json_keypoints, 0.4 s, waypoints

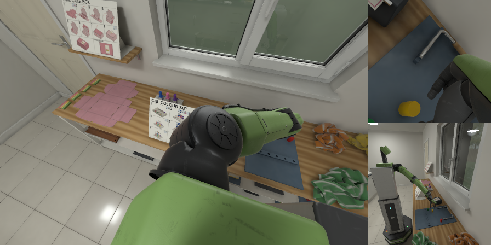R -337 -605 836, -21 22 -95, 1 -97 -22, 24, tips 15 19 124, 15 74 125, 6 43 74, -10 40 66. Base. Head -72 56. Camera 72 -68 1563, 17 -53 -83, -95 -31 0
{"arm": {"points": [-311.6, -631.2, 950.6, -337.4, -583.8, 841.1, -336.8, -627.0, 831.2], "thumb": [14.9, 19.5, 124.1], "index": [14.9, 74.3, 125.1], "middle": [6.4, 43.3, 73.7], "ring": [-10.1, 39.9, 65.8]}, "base": [0.0, 0.0, 0.000], "head": [-1.257, 0.977]}

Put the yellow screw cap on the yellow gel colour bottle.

{"arm": {"points": [-286.3, -617.1, 896.4, -332.8, -582.9, 788.9, -335.8, -626.8, 785.3], "thumb": [15.1, 19.3, 124.1], "middle": [6.4, 43.3, 73.8], "ring": [-10.1, 39.9, 65.7]}}
